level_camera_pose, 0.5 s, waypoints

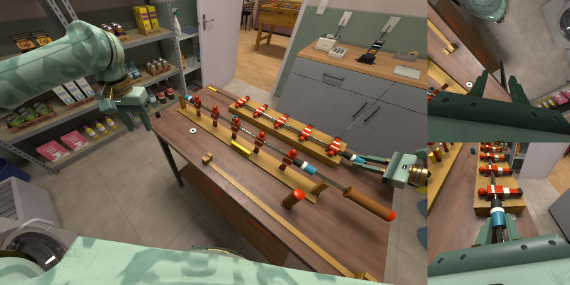R 560 470 296, -51 51 69, 65 -29 70, 27. L -232 309 322, 0 100 -1, -100 0 4, 45. Base. Head 7 50. Camera 521, 0 77 64, 100 0 0
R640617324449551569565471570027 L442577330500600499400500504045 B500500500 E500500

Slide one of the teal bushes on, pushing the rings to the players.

R634617329448551569565471570017 L442577331500600499400500504045 B500500499 E501500
